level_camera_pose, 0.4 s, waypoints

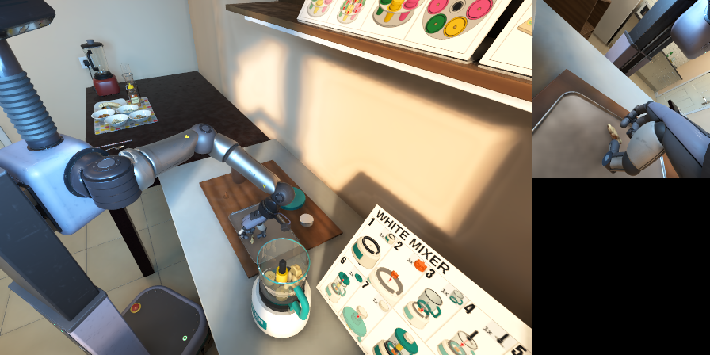R -49 705 563, 0 100 0, -100 0 -10, 15, tips 14 20 90, 14 59 92, 6 37 62, -8 34 55. Base. Camera 726, 0 62 78, 100 1 0
R488676391500600500400500490015t500500500i500500500m500500500r500500500 B500500500

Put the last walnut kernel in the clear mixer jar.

R488680390500600500400500491015
